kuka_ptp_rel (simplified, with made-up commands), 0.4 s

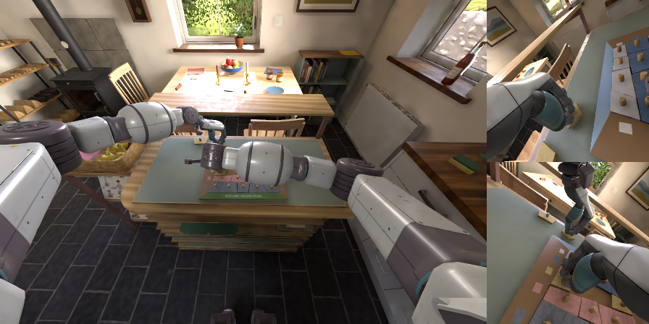R joints 70 19 -83 104 21 -91 86, 635 111 49, 4 0 -100, 100 -8 4, 0, tips 22 46 153, 34 63 155, 9 68 155. L joints 88 37 -97 72 102 -34 -28, 835 140 43, 4 -5 -100, -62 78 -7, 1, tips 22 -48 153, 33 -69 155, 9 -69 154. Torso joints 546. Base. Head 0 49. Camera 136 0 662, 66 0 -75, 0 -100 0

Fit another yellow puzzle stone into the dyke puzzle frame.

R: PTP_REL {A1 -0.08, A2 0.01, A3 -0.03, A4 -0.01, A5 -0.10, A6 0.05, A7 0.03}
R: GRIP(1.2)
R: SET_thumb({thumb_x -1.0, thumb_y -7.3, thumb_z 0.8})
R: SET_index({index_x 0.6, index_y 2.7, index_z 0.4})
R: SET_middle({middle_x 1.4, middle_y 5.0, middle_z 1.2})
L: PTP_REL {A1 1.63, A2 0.85, A3 0.46, A4 1.64, A5 -0.77, A6 -1.56, A7 1.76}
L: GRIP(0.0)
